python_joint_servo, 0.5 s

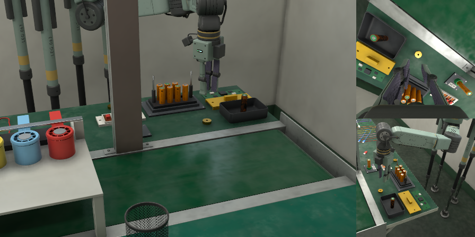R joints -31 101 83 68 82 100 132, 846 -43 115, 1 0 -100, 16 -99 0, 28. Torso joints 547. Camera 1672 -971 633, -64 63 -45, 70 72 1
arm.servo_j([-0.537, 1.769, 1.450, 1.187, 1.436, 1.752, 2.311])
arm.gripper.move(0.028)
torso.move(0.547)

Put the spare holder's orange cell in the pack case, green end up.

arm.servo_j([-0.405, 1.781, 1.440, 1.332, 1.396, 1.743, 2.089])
